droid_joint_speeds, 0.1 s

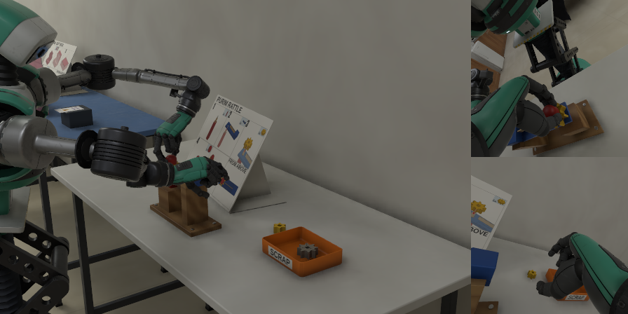R joints 100 41 -119 124 -9 -75 126, 547 -51 915, 64 22 -73, 76 -10 64, 35, tips 15 12 124, 15 81 125, 6 44 74, -10 40 66, -21 39 59. L joints 105 41 -101 82 129 -100 -114, 460 180 928, 0 1 -100, 91 42 0, 17, tips 22 -29 123, 23 -58 124, 7 -64 125, -10 -43 56, -22 -42 51. Torso joints 219. Base. Camera 234 -1553 1484, 23 92 -31, 97 -25 -2

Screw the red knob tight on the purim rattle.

[0.00, 0.01, 0.00, 0.00, -0.01, 0.01, 0.00, 0.63, 0.000, 0.000, 0.000, 0.000, 0.000, 0.000, 0.000, 0.000, 0.000, 0.000, 0.000, 0.000, 0.000, 0.000, 0.000, -0.01, -0.18, 0.01, -0.09, -0.20, -0.29, -0.43, 1.00, -0.011, 0.002, 0.007, 0.003, -0.016, 0.012, 0.000, 0.000, 0.000, 0.000, 0.000, 0.000, 0.000, 0.000, 0.000, 0.000, 0.000, 0.000, 0.00]
